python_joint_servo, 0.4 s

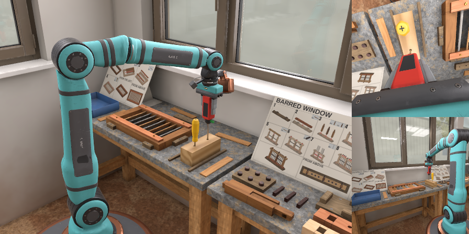R joints 51 -3 106 0 77 -17, 416 -437 214, 0 0 -100, 56 83 0, 42. Camera -942 -546 797, 90 17 -41, 18 -98 -1
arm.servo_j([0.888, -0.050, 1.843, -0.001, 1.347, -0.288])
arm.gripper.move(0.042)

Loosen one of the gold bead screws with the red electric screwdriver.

arm.servo_j([0.760, -0.038, 1.778, -0.002, 1.402, -0.160])
arm.gripper.move(0.032)
